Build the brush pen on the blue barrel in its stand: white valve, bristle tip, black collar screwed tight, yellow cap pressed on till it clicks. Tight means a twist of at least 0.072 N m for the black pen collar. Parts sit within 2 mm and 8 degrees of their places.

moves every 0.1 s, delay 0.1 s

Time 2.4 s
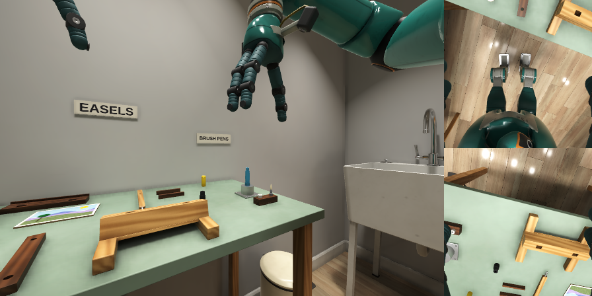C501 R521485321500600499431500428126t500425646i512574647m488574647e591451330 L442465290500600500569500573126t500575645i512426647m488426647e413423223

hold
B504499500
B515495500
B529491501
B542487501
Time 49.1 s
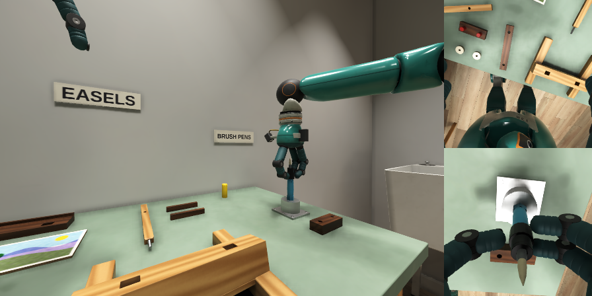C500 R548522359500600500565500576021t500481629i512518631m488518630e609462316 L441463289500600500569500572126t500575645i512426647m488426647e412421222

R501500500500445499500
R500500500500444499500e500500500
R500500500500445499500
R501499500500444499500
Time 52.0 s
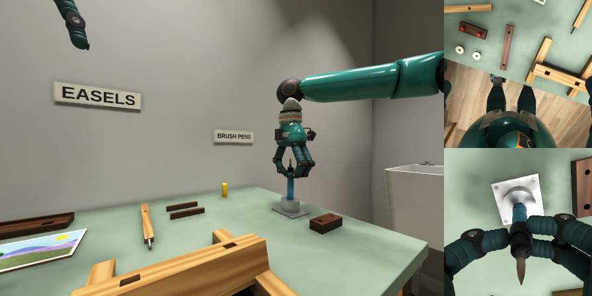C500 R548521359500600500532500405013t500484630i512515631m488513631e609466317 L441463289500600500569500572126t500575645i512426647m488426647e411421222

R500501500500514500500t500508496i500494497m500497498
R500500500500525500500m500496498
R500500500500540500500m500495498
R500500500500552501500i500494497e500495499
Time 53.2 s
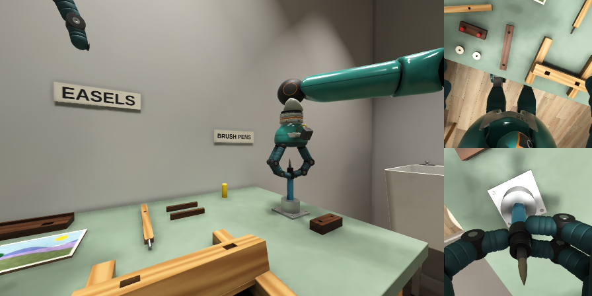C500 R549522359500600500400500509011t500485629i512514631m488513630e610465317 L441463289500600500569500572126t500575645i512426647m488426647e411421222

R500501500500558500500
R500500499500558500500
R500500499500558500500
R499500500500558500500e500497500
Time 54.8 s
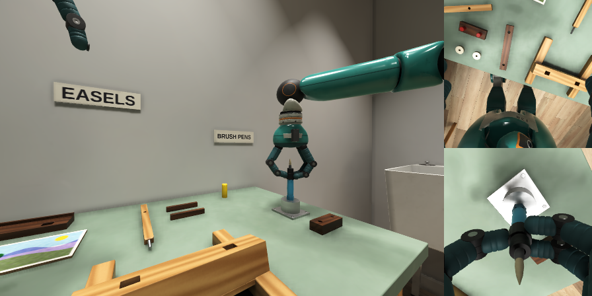C500 R548522359501600500598499482011t500485629i512513631m488514630e609461317 L441463289500600500569500572126t500575645i512426647m488426647e411421222

R499500500500501500500
hold
hold
Rt500506497i500494497m500493497
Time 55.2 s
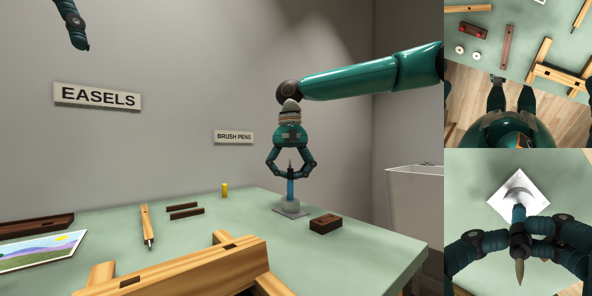C500 R548522359501600500598499479012t500485629i512513631m488514630e609461317 L441463289500600500569500572126t500575645i512426647m488426647e411421222

Rt500502499i500498499m500498499
Rt500499500i500501500m500501500
Rt500498500i500502500m500502500
Rt500497500i500504500m500503500
Rt500495500i500504500m500504500
Rt500493500i500509500m500507500
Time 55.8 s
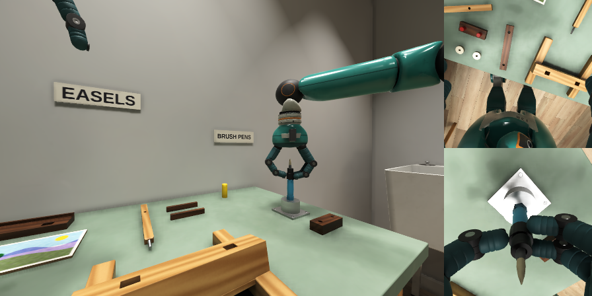C500 R548522359501600500598499479018t500482629i512517631m488517631e609461317 L441463289500600500569500572126t500575645i512426647m488426647e411421222

Ri500506500
hold
hold
hold
hold
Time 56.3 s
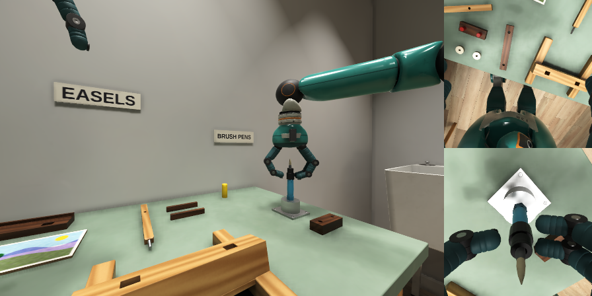C500 R548522359500600500598500479030t500476629i512523631m488523631e609461317 L441463289500600500569500572126t500575645i512426647m488426647e411421222

hold
R501496500
R501491500
R500480500e500497499
R499469500e499496500
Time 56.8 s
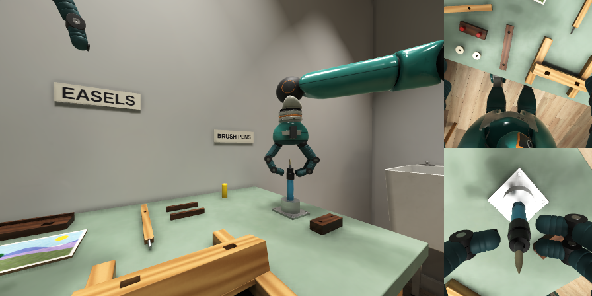C500 R548517359500600500598500479030t500476629i512523631m488523631e609460316 L441463289500600500569500572126t500575645i512426647m488426647e411422222

R495463503e494495505
R488462508501499501500
R476477517503497500500
R465495526505494500500
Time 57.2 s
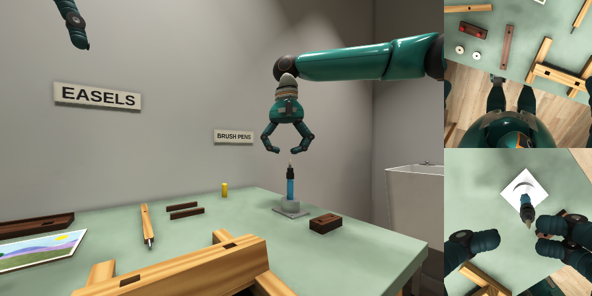C500 R543503363500600502598501481030t500476629i512523631m488523631e604458321 L441463289500600500569500572126t500575645i512426647m488426647e411421222

R460505529506492500500
R460507529507491501500
R460509528508490501500
R461511528509490500500
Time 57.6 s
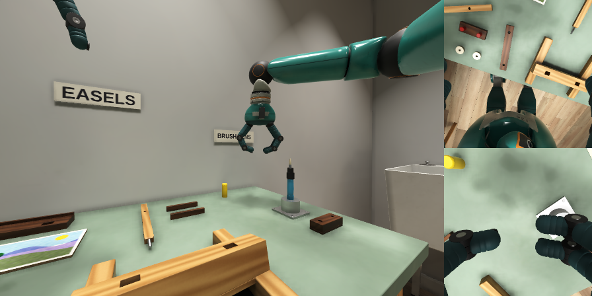C500 R525506376498599511600502494030t500476629i512523631m488523631e589452330 L441463289500600500569500572126t500575645i512426647m488426647e412421222

R462514528509491500500
R462517527508491500500
R464522525508491499500
R469527523507492499500
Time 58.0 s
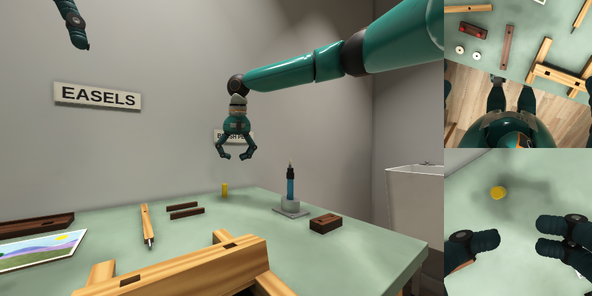C500 R509513388497597523600501508030t500476629i512523631m488523631e573449335 L441463289500600500569500572126t500575645i512426647m488426647e412421222

R479530516505495500500
R488530509503497500500
R495524504e490500502
R499515501
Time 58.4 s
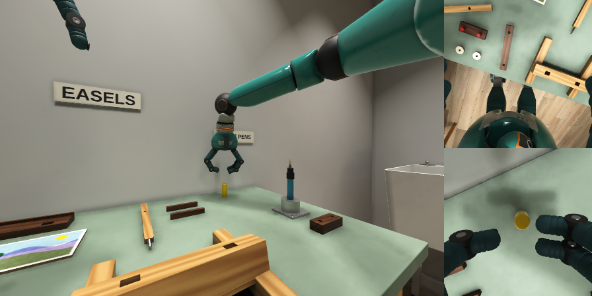C500 R503525393497596527599499514030t500476629i512523631m488523631e565450338 L441463289500600500569500572126t500575645i512426647m488426647e412421222

R500506500
hold
hold
R501505500
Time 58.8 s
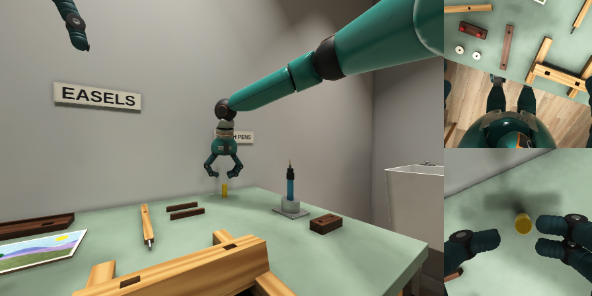C500 R503527393497596527599500514030t500476629i512523631m488523631e564450338 L441463289500600500569500572126t500575645i512426647m488426647e411421222

R502511501
R503519501
R503523502e494501501
R502521501
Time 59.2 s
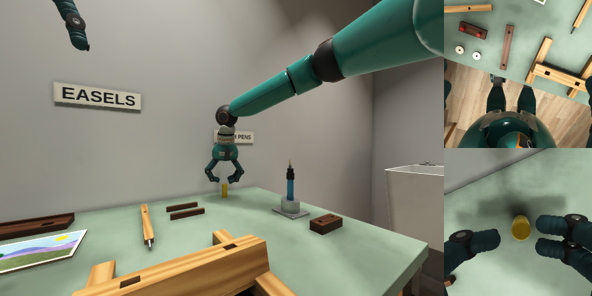C500 R504535393497596527599499514030t500476629i512523631m488523631e563451338 L441463289500600500569500572126t500575645i512426647m488426647e411422222

R500516500
R500512500e495499500
R500508500e494497500
R500504500
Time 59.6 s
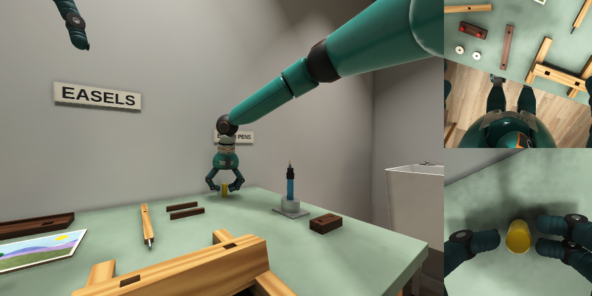C500 R504540394497596527599500514030t500476629i512523631m488523631e560451339 L441463289500600500569500572126t500575645i512426647m488426647e411421222

hold
hold
hold
Rt500505500i500495499m500496500
Rt500506500m500495500
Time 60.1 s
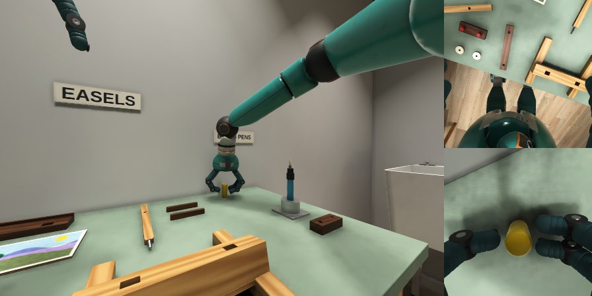C500 R504541393497596527599500514028t500477629i512522631m488522631e560451339 L441463289500600500569500572126t500575645i512426647m488426647e411421222

Ri500495500m500495500
Rt500503500i500495500m500495500
Ri500495500m500495500
Rt500502500i500495500m500495500
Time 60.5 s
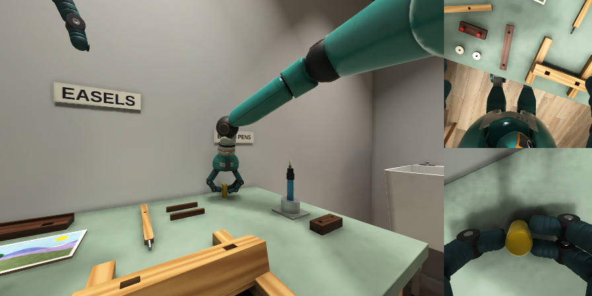C500 R504541393497596527599500514017t500482629i512516631m488516631e560451339 L441463289500600500569500572126t500575645i512426647m488426647e411421222

Rt500503500i500495500m500495500
Rt500499500i500495500m500495500
Rt500502498i500498498m500498498
Rt500509495i500494496m500494496
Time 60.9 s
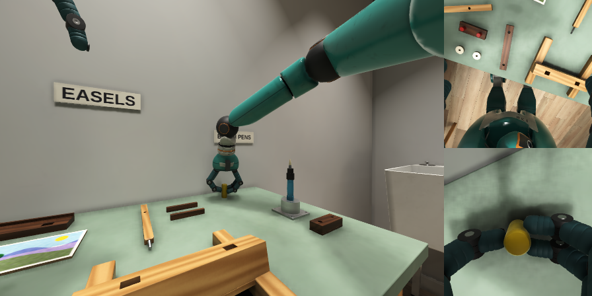C500 R504541393497596527599500514014t500482630i512512631m488512631e560451339 L441463289500600500569500572126t500575645i512426647m488426647e411421222

Rt500515491i500491494m500490493
Rt500514492i500490494m500488493
R500499500t500515491i500488494m500486492
R500493500
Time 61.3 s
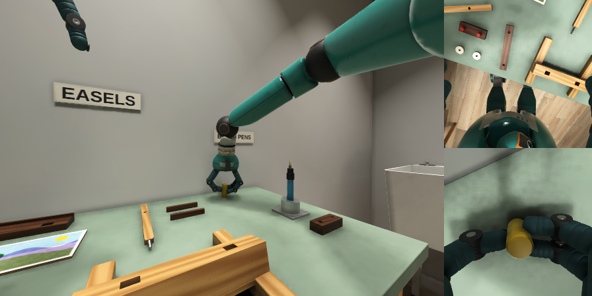C500 R504541393497596527599500514012t500484629i512512630m488513631e560451339 L441463289500600500569500572126t500575645i512426647m488426647e412421222

R500485500
R501472499
R503460498
R508453494
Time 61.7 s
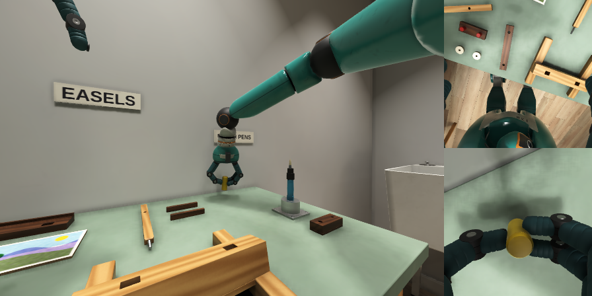C500 R504529393496596527599500514011t500484629i512512630m488513631e565448337 L441463289500600500569500572126t500575645i512426647m488426647e412421222

R514453490
R521457485
R527462480
R532469476
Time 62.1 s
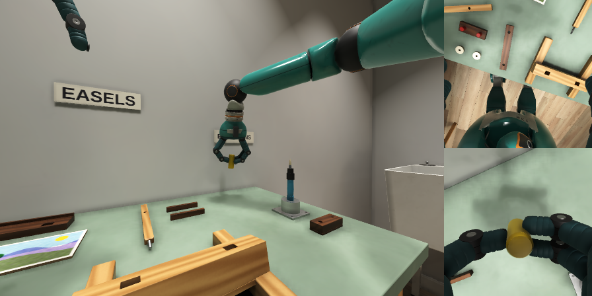C500 R513510387496596527599500514011t500484629i512512630m488513631e579448333 L441463289500600500569500572126t500575645i512426647m488426647e412421222

R536476473
R538482471
R540487470
R541491470e535528481
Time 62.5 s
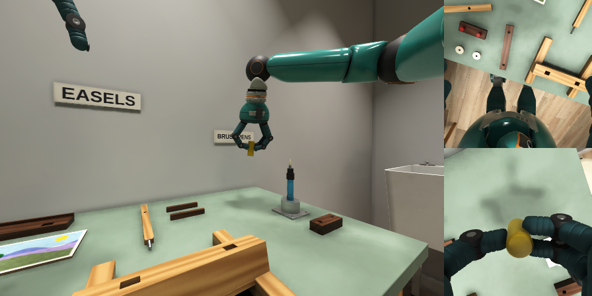C500 R529501374496596528599500514011t500484629i512512630m488513631e597460327 L441463289500600500569500572126t500575645i512426647m488426647e411421222

R540495470
R537498472499501499500
R530499477
R521500484
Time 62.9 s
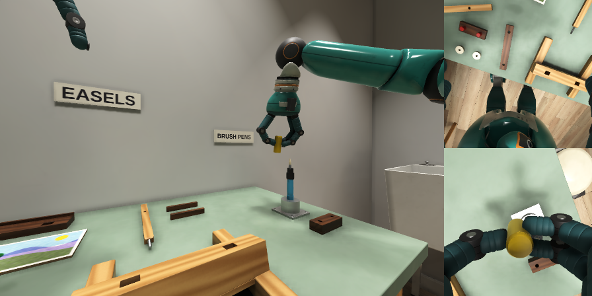C500 R544499362496596528599500514011t500484629i512512630m488513631e609471318 L441463289500600500569500572126t500575645i512426647m488426647e411421222

R513501490e509504490
Re505497494
R501500499t500515492m500485491
R500500500
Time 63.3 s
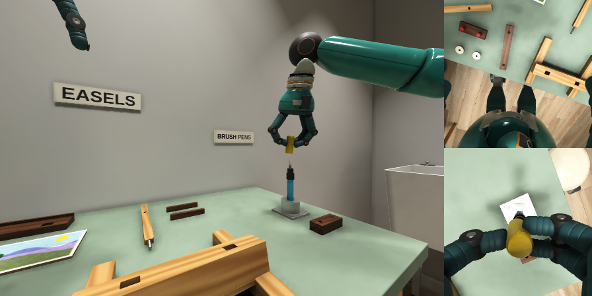C500 R548500360497596527599500514011t500484629i512512630m488513631e612473315 L441463289500600500569500572126t500575645i512426647m488426647e411421222

hold
R500501500t500516489i500486492m500483489
R500506500498500498500t500518488i500485491m500482488
R500512500497500497500
R500518500496501496500
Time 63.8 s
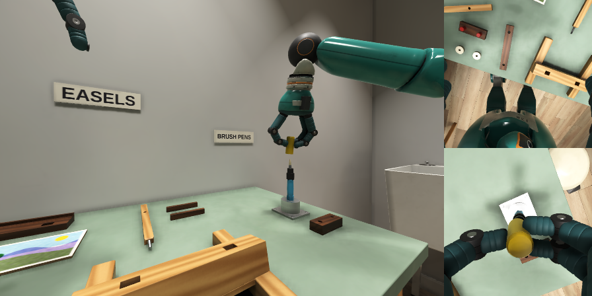C500 R548501359498597525599498514011t500485629i512512630m488513631e612472316 L441463289500600500569500572126t500575645i512426647m488426647e411421222

R500520500495501495500m500481488
R500517500
R500513500
R501510500
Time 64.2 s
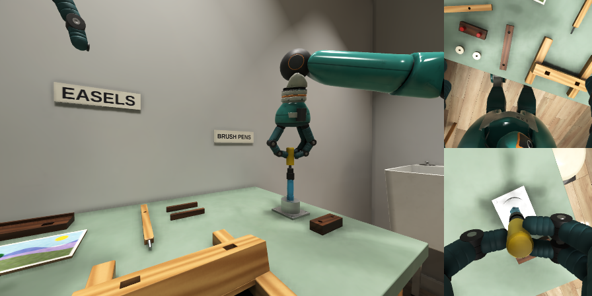C500 R548509359504598520599494513011t500485629i512512630m488513631e611471316 L441463289500600500569500572126t500575645i512426647m488426647e412421222

R500509500
R500510500
R500509500
R500509500
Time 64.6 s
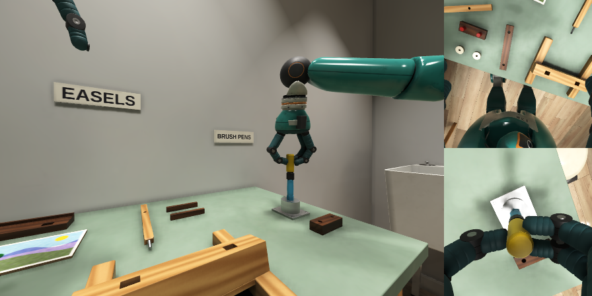C500 R548513359503598521599494513011t500485629i512512630m488514631e612472316 L441463289500600500569500572126t500575645i512426647m488426647e411421222

R500512500
R501514500
R501516500t500518488i500484491m500482490
hold
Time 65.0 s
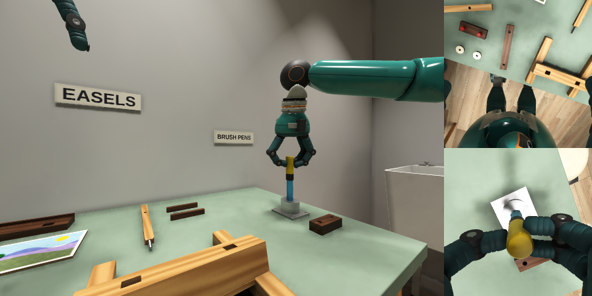C500 R548514360503598522599494513012t500485628i512512630m488514630e612472316 L441463289500600501569500572126t500575645i512426647m488426647e411422223

hold
hold
R502508501t500509495i500491496m500490496
R502502500t500500501i500499500m500499500
R501501501t500498500i500501500m500501500
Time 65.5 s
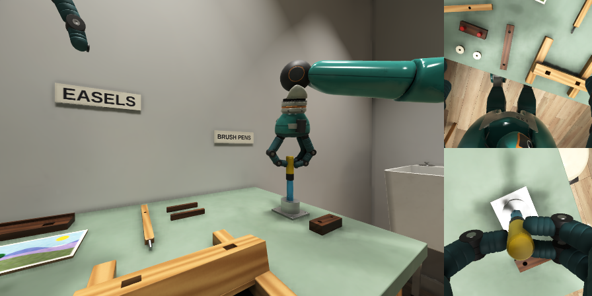C500 R548514360503598521599494513012t500484627i512512630m488514630e612472316 L441463289500600500569500572126t500575645i512426647m488426647e411422223

R500501500t500497500i500503500m500503500
Rt500496500i500504500m500505500
R500499500t500492500i500511500m500508500
R500495500t500485503i500518501m500516501
